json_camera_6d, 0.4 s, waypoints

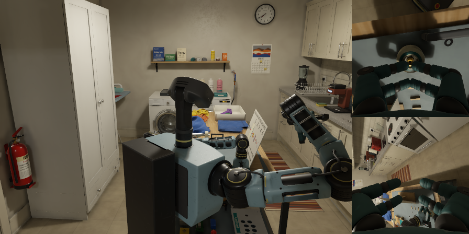R 550 61 1065, 62 45 64, -20 88 -42, 30, tips 19 -23 109, 19 23 109, -19 23 109, -19 -23 109. L 346 341 1407, 1 96 27, -97 -5 23, 3, tips 19 9 109, 19 -10 109, -19 -6 107, -19 5 107. Base. Camera 738, -1 -96 -26
{"right": {"position": [0.550, 0.061, 1.065], "rotation": [0.760, -0.132, -0.637, -0.202, 0.883, -0.423], "gripper": 0.030, "thumb": [0.019, -0.023, 0.109], "index": [0.019, 0.023, 0.109], "middle": [-0.019, 0.023, 0.109], "ring": [-0.019, -0.023, 0.109]}, "left": {"position": [0.346, 0.341, 1.407], "rotation": [-0.230, 0.261, -0.938, -0.973, -0.048, 0.225], "gripper": 0.003, "thumb": [0.019, 0.009, 0.109], "index": [0.019, -0.010, 0.109], "middle": [-0.019, -0.006, 0.107], "ring": [-0.019, 0.005, 0.107]}, "base": [0.000, 0.000, 0.000]}

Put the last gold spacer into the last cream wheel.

{"right": {"position": [0.550, 0.061, 1.065], "rotation": [0.760, -0.132, -0.637, -0.201, 0.883, -0.423], "gripper": 0.030, "thumb": [0.019, -0.023, 0.108], "index": [0.019, 0.023, 0.109], "middle": [-0.019, 0.023, 0.110], "ring": [-0.019, -0.023, 0.109]}, "left": {"position": [0.346, 0.346, 1.408], "rotation": [-0.230, 0.261, -0.938, -0.973, -0.048, 0.225], "gripper": 0.000, "thumb": [0.019, 0.003, 0.105], "index": [0.019, -0.002, 0.103], "middle": [-0.019, -0.001, 0.104], "ring": [-0.019, 0.001, 0.104]}, "base": [0.000, 0.000, 0.000]}
